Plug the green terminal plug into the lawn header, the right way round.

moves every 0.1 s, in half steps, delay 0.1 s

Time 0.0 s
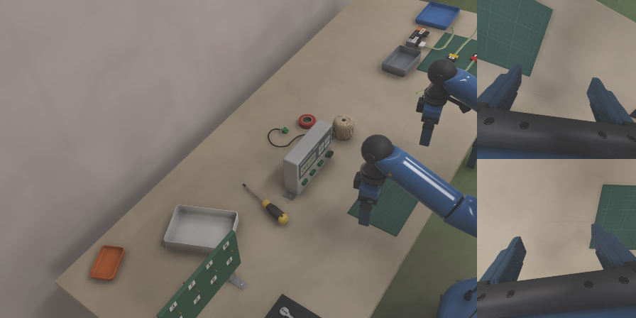C546 R622777526500600500458500409094e687744487 L564777456500600500458500409094e623737406

hold
B500499503
B501495510
B503490520
B505486531
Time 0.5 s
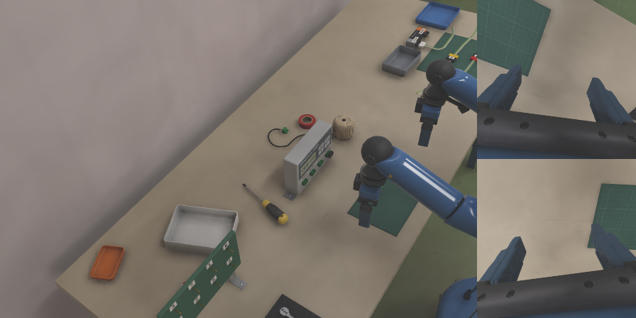C546 R620777525500600500460500408094e686744487 L563777454500600500460500408094e624737406

B506482540
B507478548
B508474556
B509471564
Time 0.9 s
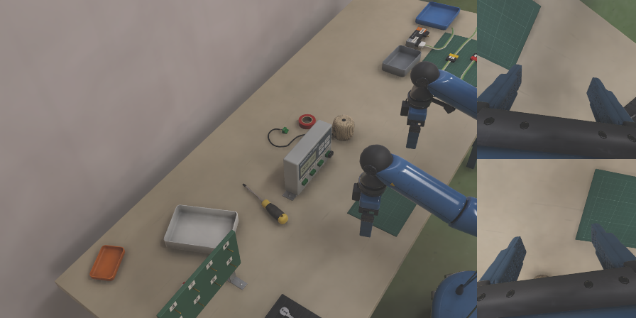C546 R608777524500600500472500404094e679744494 L561777446500600500472500404094e627737406

B511469570
B512467573
B512466576
B512465578
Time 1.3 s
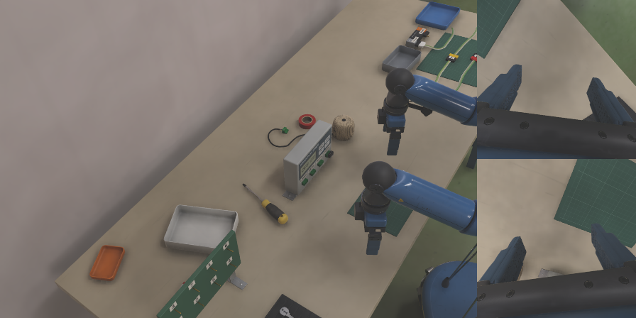C546 R589777518500600500494500400094e665744504 L560777432500600500494500400094e633737407

B513465579
B512466577
B511467575
B511468572
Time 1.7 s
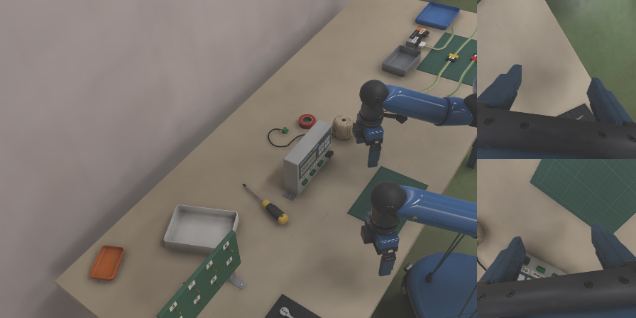C546 R570777507500600500518500402094e648744512 L563777417500600500518500402094e639737410

B510470566
B509473559
B508477552
B506480544
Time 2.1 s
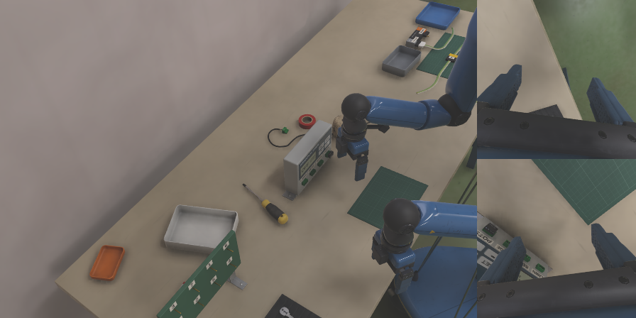C546 R556777495500600500537500407094e631744515 L567777405500600500537500407094e644737413

L501500498 B504484534
B503489525
B502494515
hold
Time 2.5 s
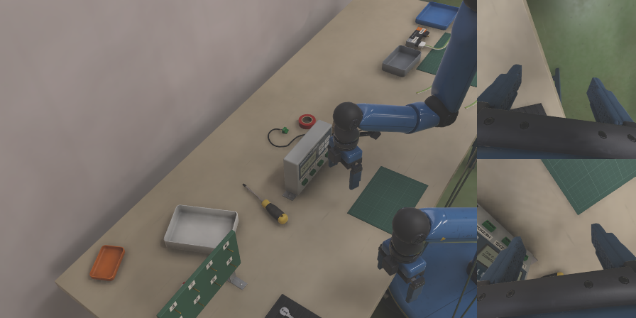C546 R551777488500600500546500411094e622744515 L571777399500600500546500411094e646737415

hold
R498468527494508518500
R496438559490518533500
R492432578491522531500
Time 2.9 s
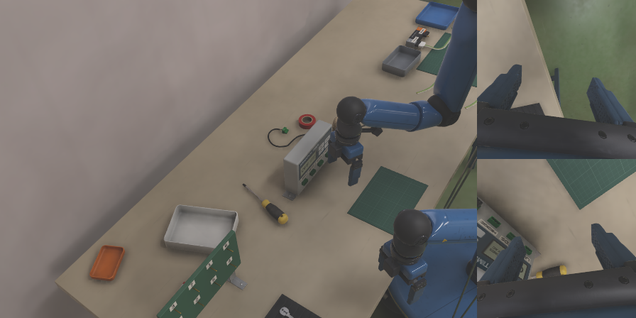C546 R550773491491600497542501409094e624744516 L571778398500600500546500411094e647737415

R485438590495524524500
R476450596500526516500
R468462598503526512500
R461474602504524509500
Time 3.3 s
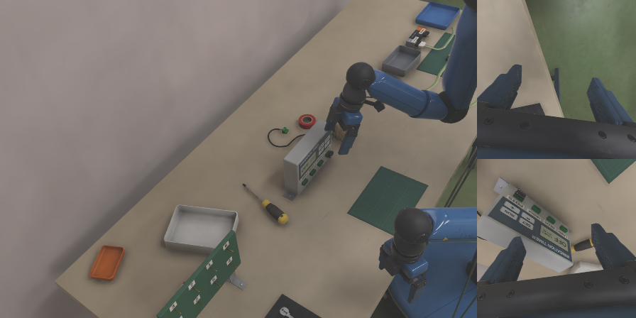C546 R547760512474597498524504403094e630745519 L571777399500600500546500411094e647737415

R460486605503524505500
R458494605504526501500
R455502604504526499497
R455510602503524495500
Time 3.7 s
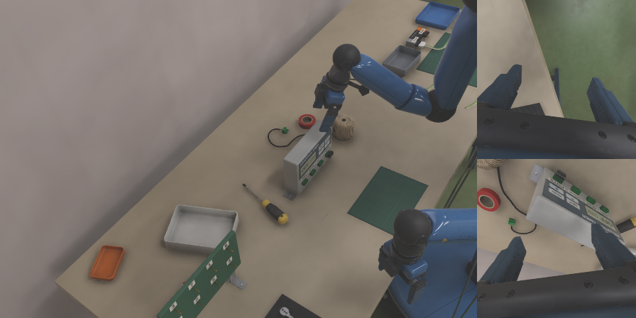C546 R538758534472596505505506400094e623744520 L571777399500600500546500411094e647737415

R452518598500524490492
R450532592496524484500
R450544584493524481483
R452556573492526475500
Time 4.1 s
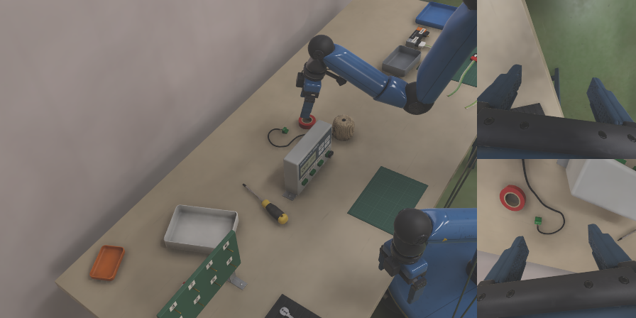C546 R527764555482598507488505401079e609741527 L571777399500600500546500411094e647737415

R455568562489524472489
R457576550490522476500
R458582539491522482489
R462580532495520487500
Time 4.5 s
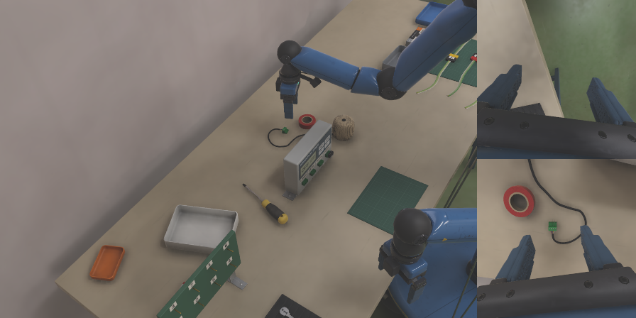C546 R517779567502600500471501404060e592733536 L571777399500600500546500411094e647737415

R464574531496518491500
R473558523497514495500
R486528512500508498500
hold
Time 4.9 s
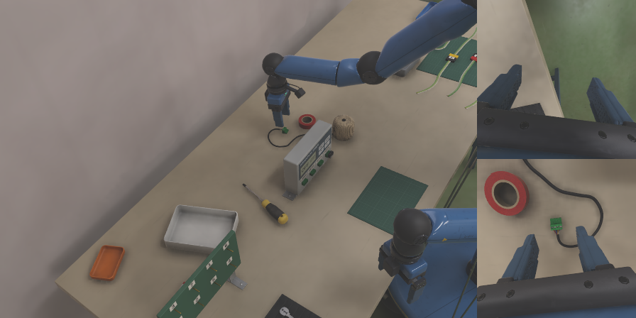C546 R511794573509600496460500409055e579723543 L571777399500600500546500411094e647737415

hold
hold
hold
hold
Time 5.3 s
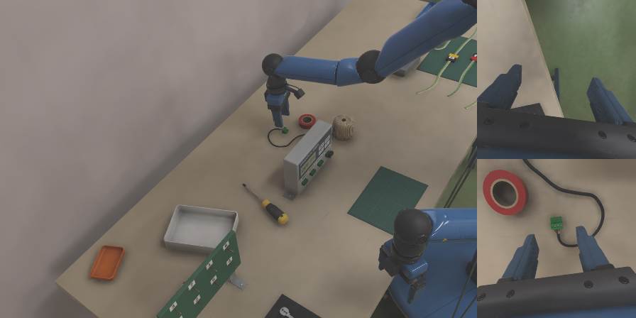C546 R511794573508600496459500409055e578722543 L571777399500600500546500411094e647737415

R500500498
hold
hold
R500498500
hold
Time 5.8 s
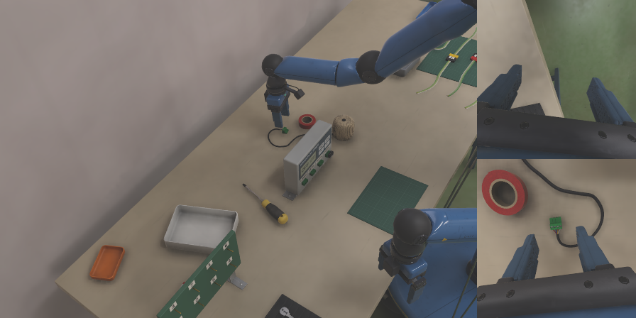C546 R511794573508600496459500409055e578722543 L571777399500600500546500411094e647737415

R498502500500500500491
R497520503500502500500
R495540503500506500485
R497546503500508500500
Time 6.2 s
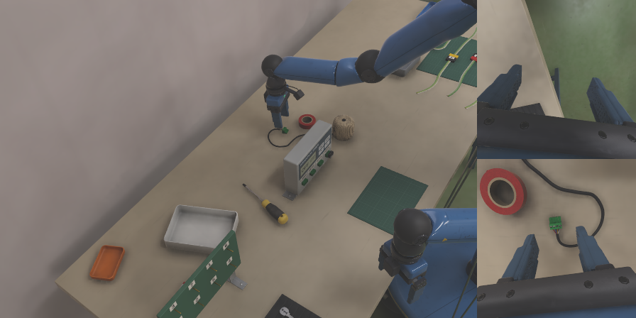C546 R510796573508600496459500409055e577721544 L571777399500600500546500411094e647737415

R497542503500506502493
R499532502
R500520500
R500510500
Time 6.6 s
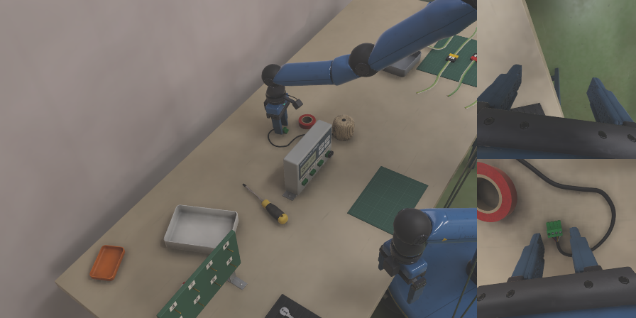C546 R510805574508600496455500411038e573716546 L571777399500600500546500411094e647737415

R500502500
hold
hold
R502500500500500500462
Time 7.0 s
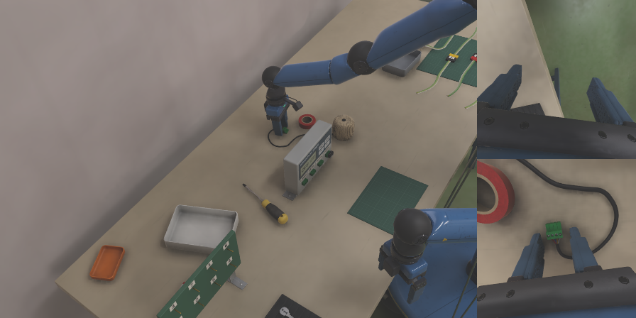C546 R509806574507600496455500411038e572715546 L571777399500600500546500411094e647737415

hold
hold
hold
hold
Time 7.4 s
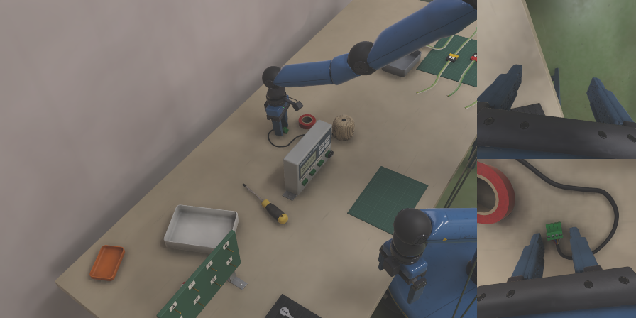C546 R510806574507600496455500411032e572716546 L571777399500600500546500411094e647737415

hold
hold
hold
R500496500
R500474500500498500500
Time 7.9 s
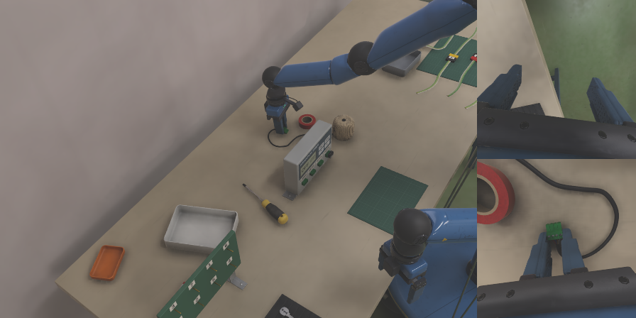C546 R510806574507600496455500411019e572716546 L571777399500600500546500411094e647737415

R506446499500492498500
R521428495500478498500
R539420491499462496500
R552422487501450498500
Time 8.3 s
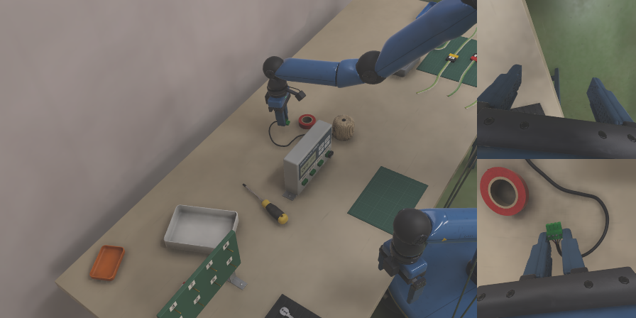C546 R513794573508600497466500406019e579722543 L571778399500600500546500411094e647737415

R562426483506444499500
R574438474511440502500
R583452468514438505500
R590468464517438502500
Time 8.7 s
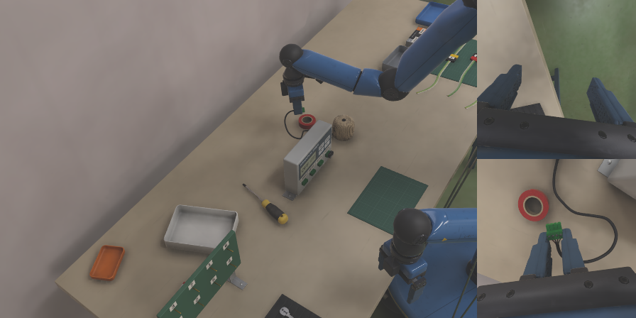C546 R527779568506600507508506401019e593734536 L571777399500600500546500411094e647737415

R595480460518438500500
R597488458519440495500
R597494458518442489500
R591500453517442486500
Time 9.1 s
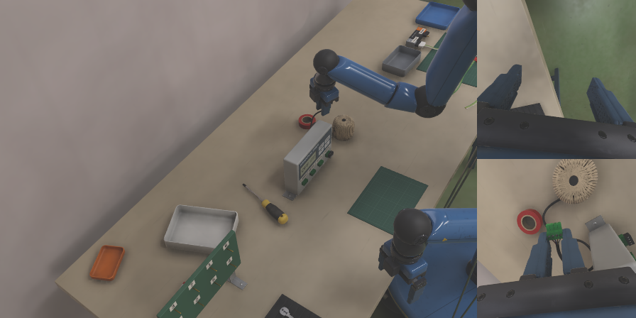C546 R547775559500598522551519416019e616743525 L571777399500600500546500411094e647737415

R584504447514440482500
R568508440514438480500
R548512435511438479500
R526516428509438479500
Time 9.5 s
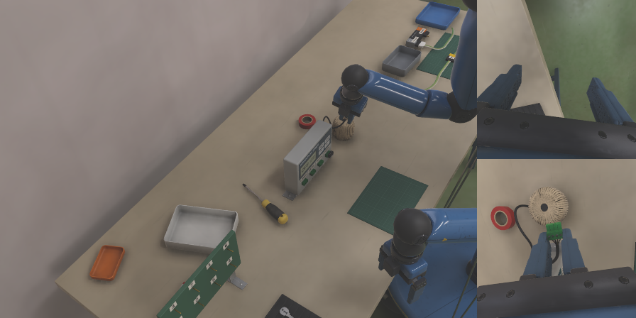C546 R564776547500594533585517451019e638745518 L571777399500600500546500411094e647737415

R506522422507438480500
R488528416508438482500
R470532413506440484500
R457532410508440490500
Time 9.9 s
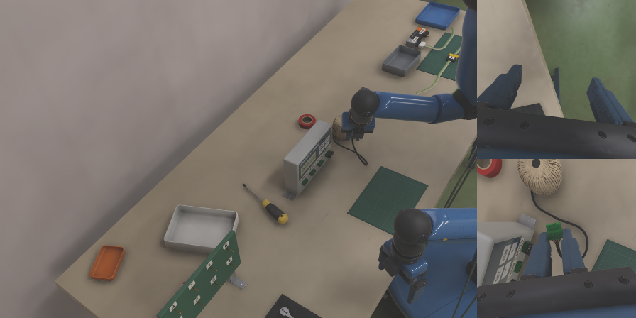C546 R564781529497592540600505497019e643744521 L571777399500600500546500411094e647737415

R451532407507440494500
R450534405506440499500
R450534405507440502500
R448534406505438505500
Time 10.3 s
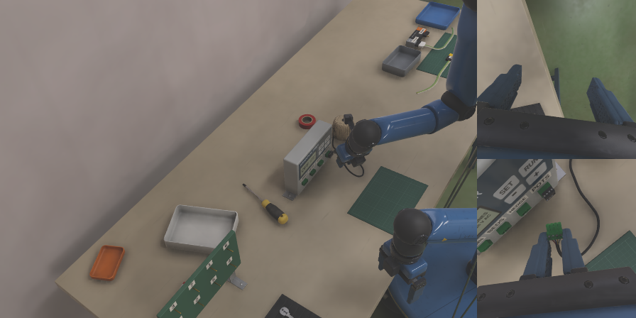C546 R554789509482589541591499542019e637745521 L571777399500600500546500411094e647737415

R446534406504438507500
R441532428503446505500
R432530465503460503500
R444520491499478504500
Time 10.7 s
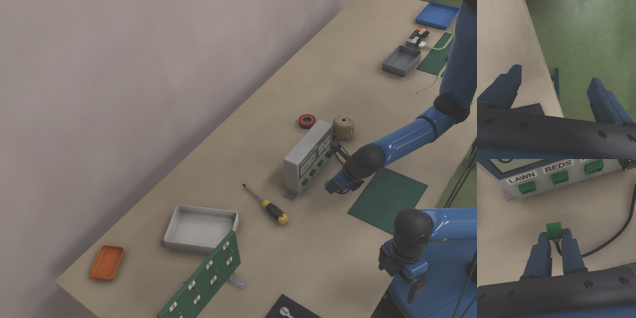C546 R542796492463587533565499576019e631745517 L571777399500600500546500411094e647737415

R473508500
hold
R500498500500500500500
R500498500
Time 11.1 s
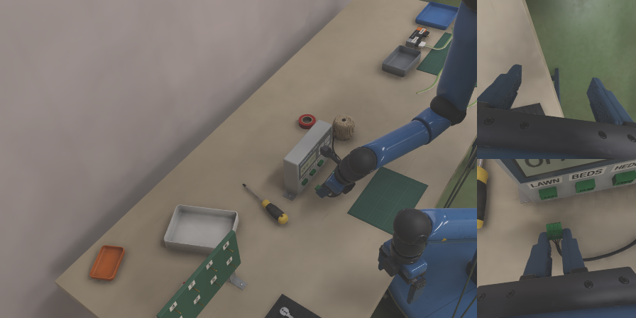C546 R536798492459586530560500580019e628745516 L571777399500600500546500411094e647737415

hold
hold
R497500503494500493500
R493498506487500482500
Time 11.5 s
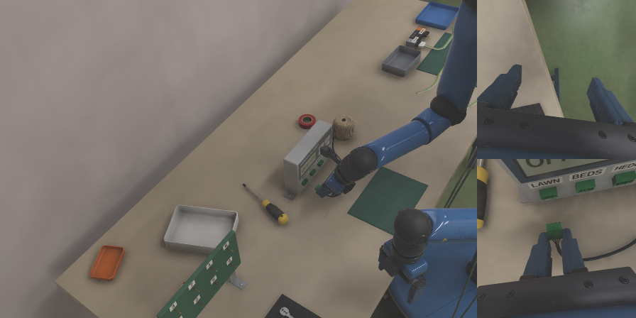C546 R536798492460587530560500580019e628745516 L571777399500600500546500411094e647737415

R490494509482502476500
R487492507479502474500
R487494507481500474500
R488494509481500474500
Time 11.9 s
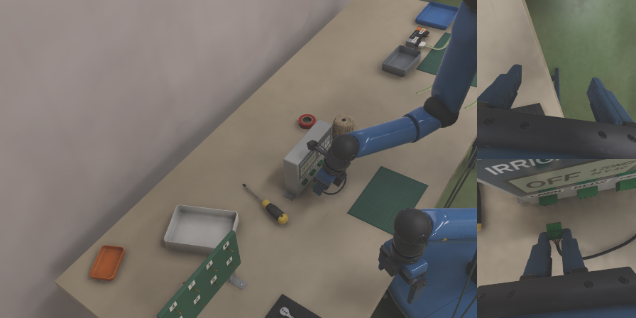C546 R534797494477596518561500580019e622744514 L571777399500600500546500411094e647737415

R486494512485500479500
R481494515488500486500
R482496513494500491500
R488498509
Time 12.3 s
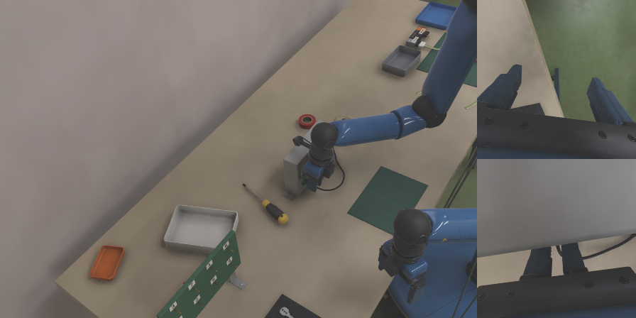C546 R530796496490599507561500580019e614742513 L571777399500600500546500411094e647737415

R493500506
R495502503
R495504503
R495504503
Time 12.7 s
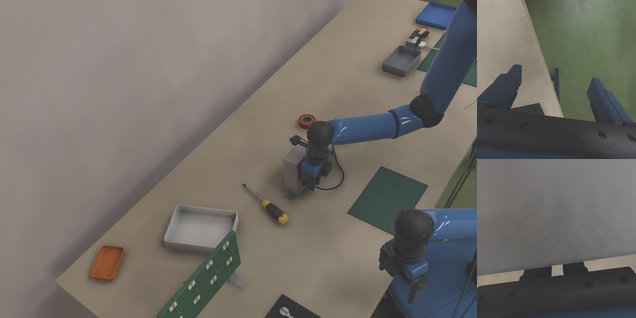C546 R529796497492599507560500580019e611742513 L571777399500600500546500411094e647737415

R491504506501500504500
R490502509
R490500509
hold
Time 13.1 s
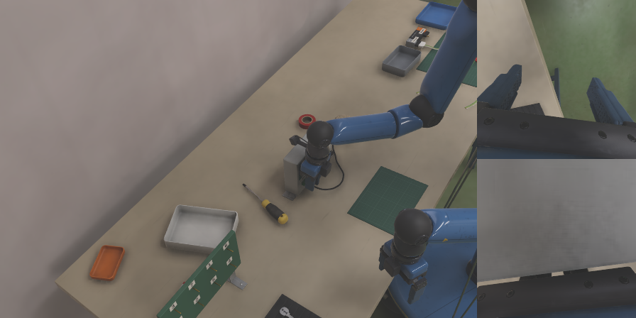C546 R529796497491599506560500580019e611742513 L571777399500600500546500411094e647737415

R489500507
hold
hold
R488500509
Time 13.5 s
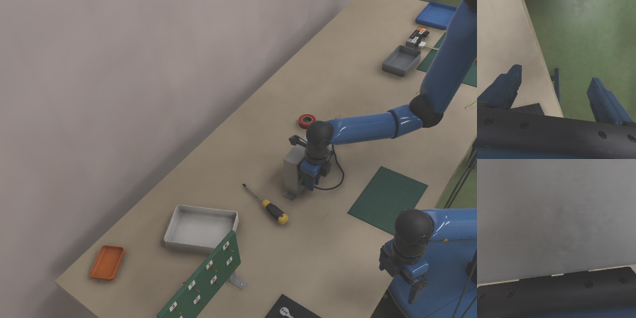C546 R529796497491599506560500580019e611742513 L571777399500600500546500411094e647737415

R484500512
R481500513503502505500
R477500516
R477500516
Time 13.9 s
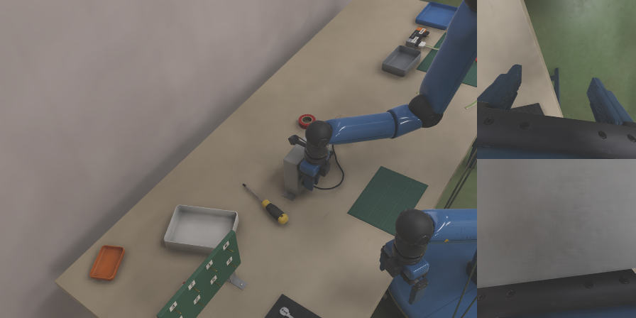C546 R528796498491599506560500580019e610742513 L571777398500600500546500411094e647737415

R482500513503500505500
R486500510
R493500504503502503500
R498500500500502502500
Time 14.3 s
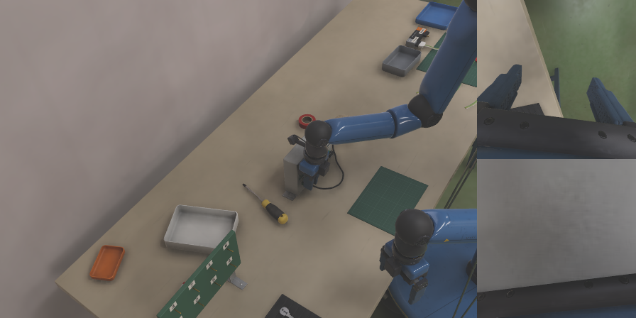C546 R528796498491599507560500580019e610742513 L571777398500600500546500411094e647737415

R503500497500500500500
R505500497
R505500497
hold
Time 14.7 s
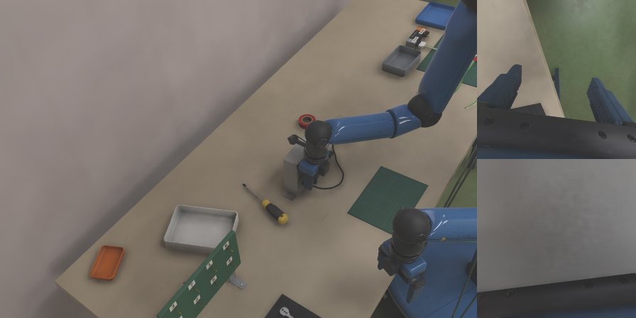C546 R528797498491599507560500580019e611742514 L570777399500600500546500411094e646737416

hold
hold
R503500497
R500500500500500500521
hold
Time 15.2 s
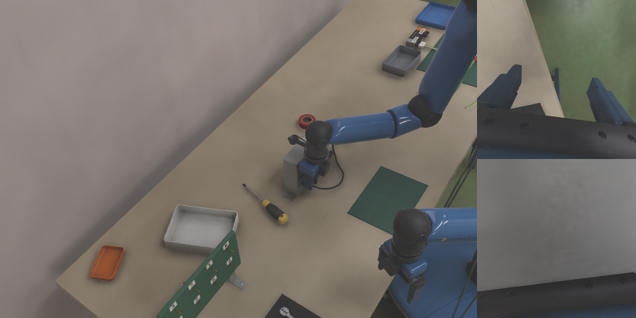C546 R528797498491599507560500580019e611742513 L571777399500600500546500411094e647737415

hold
hold
hold
hold
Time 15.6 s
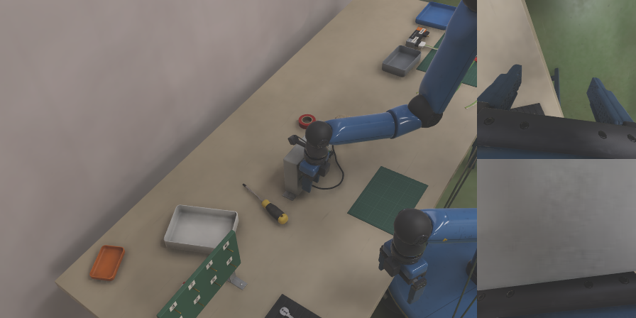C546 R528797498491599507560500580040e611742513 L571777399500600500546500411094e647737415

R502496500
R505482497503500503500
R511470493507500511500
R519466485513500518500
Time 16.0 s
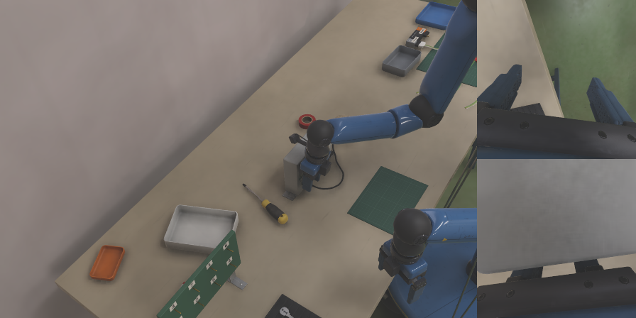C546 R528794497489599509560500580040e611742513 L571777399500600500546500411094e647737415

R526466481518500522500
R530470478518500524500
R530472478518500524500
R528472479520502524500
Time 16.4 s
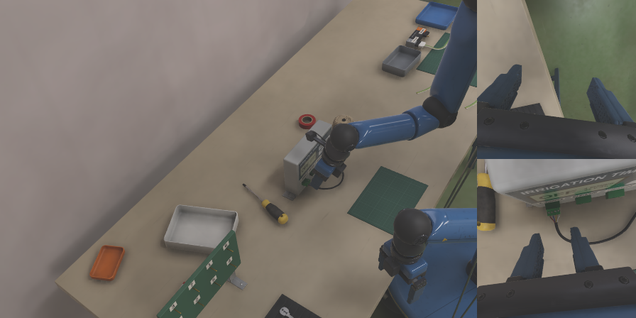C546 R534787493472594521560500580040e621744514 L571777399500600500546500411094e647737415

R528472479521500526500
R530474478519500526500
R528474479516500523500
R518484487510500514500
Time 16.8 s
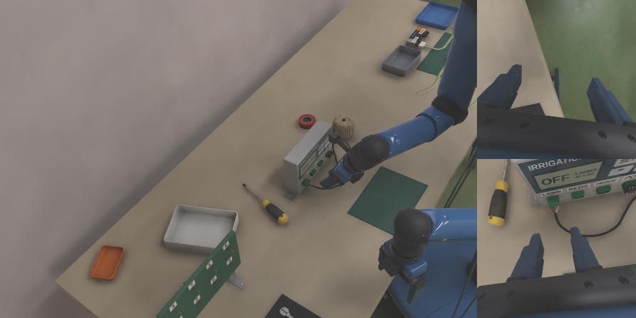C546 R541781488455582534561500580040e629745516 L571777399500600500546500411094e647737415

hold
hold
hold
hold
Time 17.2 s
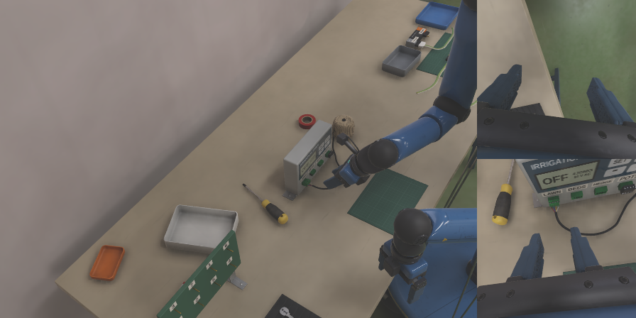C546 R542780487451579537561500580040e631745517 L571777399500600500546500411094e647737415

hold
hold
hold
hold
hold
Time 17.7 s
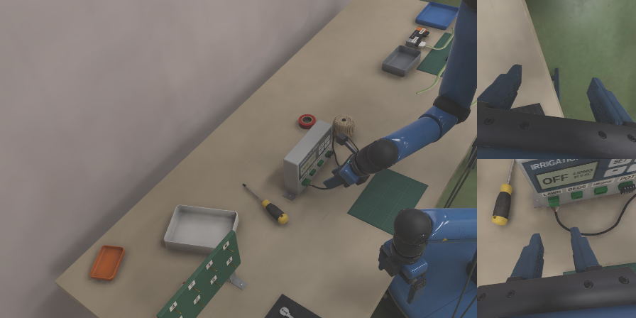C546 R542780487451579537561500580040e631745517 L571777399500600500546500411094e647737415

hold
hold
hold
hold
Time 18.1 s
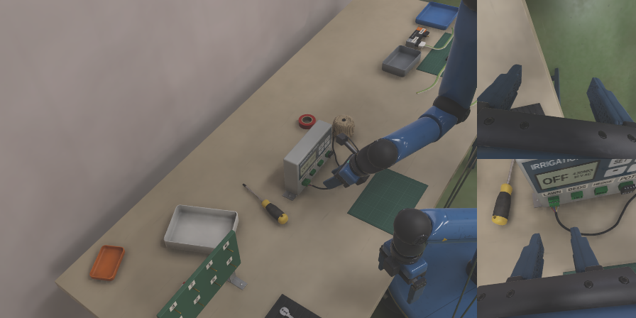C546 R542780487452579537561500580040e631745517 L571777399500600500546500411094e647737415

hold
hold
hold
hold
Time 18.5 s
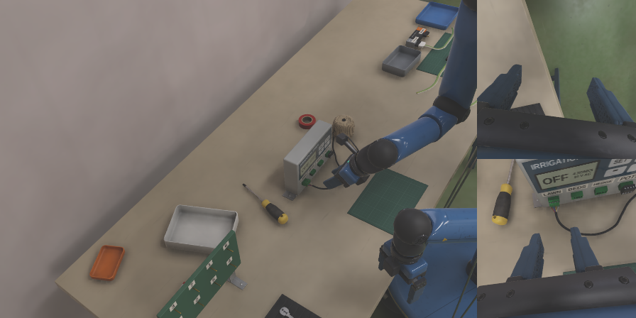C546 R542780487452579537561500580040e631745517 L571777399500600500546500411094e647737415

done
